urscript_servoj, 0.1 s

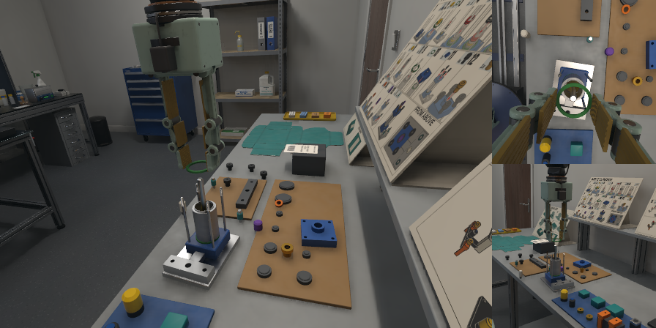R joints -14 23 118 0 38 129, 645 149 1037, 2 1 -100, 90 -43 1, 52. Torso joints 99. Camera 707 -368 1248, 6 91 -42, 99 -9 -5
servoj([-0.2357, 0.3953, 2.0566, 0.0073, 0.6675, 2.2482])
rq_move(180)
set_torso([0.099])

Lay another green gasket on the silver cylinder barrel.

servoj([-0.2291, 0.4091, 2.0634, 0.0191, 0.6560, 2.2488])
rq_move(192)
